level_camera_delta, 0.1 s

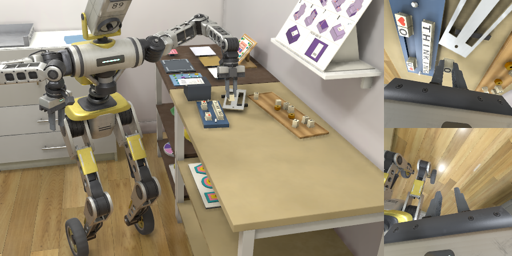R -473 689 1419, -11 99 7, -49 0 -87, 30. L 176 706 1767, 4 97 -25, 99 -1 14, 19. Base. Camera 792, 0 44 90, 100 -1 0

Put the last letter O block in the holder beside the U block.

L454502473500501501491 B500500500
